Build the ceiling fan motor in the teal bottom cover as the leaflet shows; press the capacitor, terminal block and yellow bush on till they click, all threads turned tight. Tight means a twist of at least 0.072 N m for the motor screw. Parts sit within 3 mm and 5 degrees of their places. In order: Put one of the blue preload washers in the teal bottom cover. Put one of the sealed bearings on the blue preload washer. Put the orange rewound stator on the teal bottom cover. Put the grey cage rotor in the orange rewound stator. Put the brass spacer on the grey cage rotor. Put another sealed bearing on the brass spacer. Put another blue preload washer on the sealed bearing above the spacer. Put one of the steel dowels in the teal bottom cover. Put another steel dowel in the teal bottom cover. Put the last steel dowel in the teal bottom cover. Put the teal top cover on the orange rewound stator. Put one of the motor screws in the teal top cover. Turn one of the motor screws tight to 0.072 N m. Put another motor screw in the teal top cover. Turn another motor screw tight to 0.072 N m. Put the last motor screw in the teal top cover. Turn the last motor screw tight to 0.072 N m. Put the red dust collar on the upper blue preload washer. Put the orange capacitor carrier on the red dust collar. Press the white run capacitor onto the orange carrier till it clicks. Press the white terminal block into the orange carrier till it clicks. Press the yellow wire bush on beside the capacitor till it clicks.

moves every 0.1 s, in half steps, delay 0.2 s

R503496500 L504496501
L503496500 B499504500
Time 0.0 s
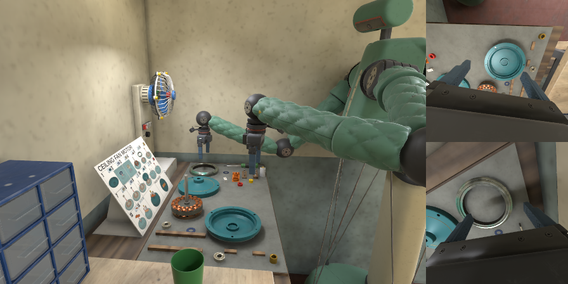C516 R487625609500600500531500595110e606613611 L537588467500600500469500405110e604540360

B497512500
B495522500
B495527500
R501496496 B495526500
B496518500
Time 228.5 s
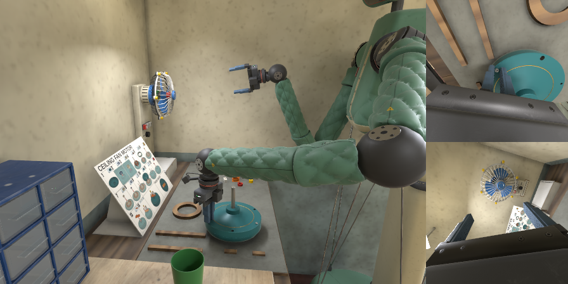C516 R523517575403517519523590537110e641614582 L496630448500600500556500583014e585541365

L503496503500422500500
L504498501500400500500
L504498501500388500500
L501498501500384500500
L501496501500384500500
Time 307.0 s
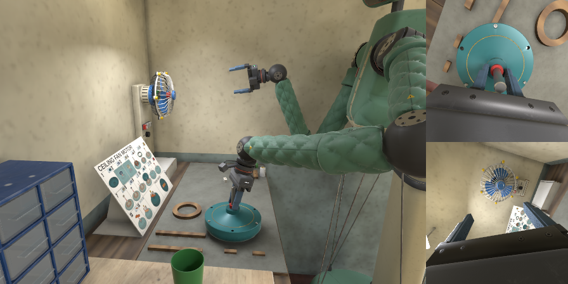C516 R523517575403517519523590537110e640615582 L517620458475597494480500598043e592532357

L503428503
L501420504500498500500
L503424514500496500500
L507438527501492499500
L508460545501486499500
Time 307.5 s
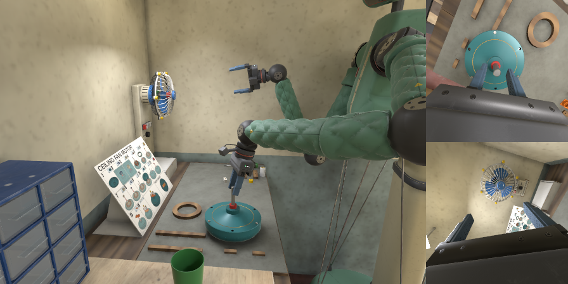C516 R523517575403516519523590537110e640615582 L517604459475597494479500598043e592525355

L508482562500482500500
L510504582500476500500
L513516596499472499500
L516526605500468497500
L514530612501466499500
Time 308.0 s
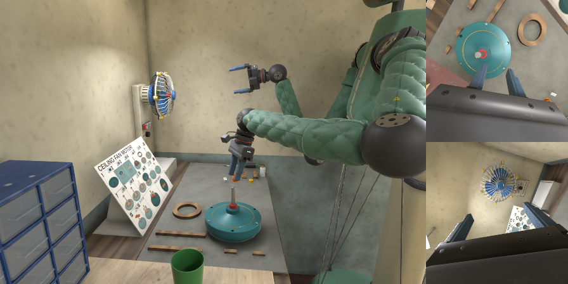C516 R523517575403517519523590537110e640615582 L519600473477597491464500593043e585535363

L516532610501466501500
L516532610500466500500
L517532609500466500500
L514530609501468499500
L516532610501466499500
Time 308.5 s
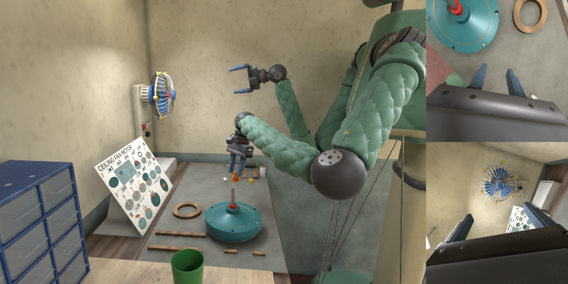C516 R523517575403517519523590537110e640614581 L523609504482597485436500577043e572564393

L514532609500466500500e475560614
L516532610501466501500e461530608
L516530613503468500500e445502601
L516532610501468499500e442492598
L516532608501468499500e458502603
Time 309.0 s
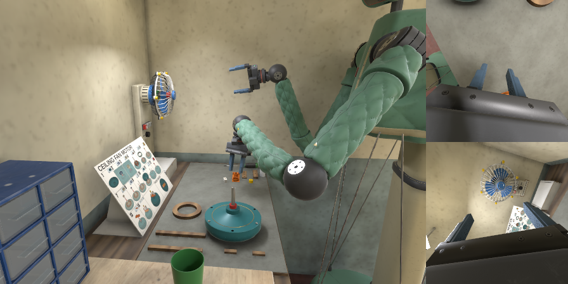C516 R523517575403516519523590537110e640614581 L526618533488597482416499554043e563575421

L516532610501466499500e463504608
L516530610503466500500e472506609
L514528606503468500500e486516606
L514526595501472499500
L513522582500476500500
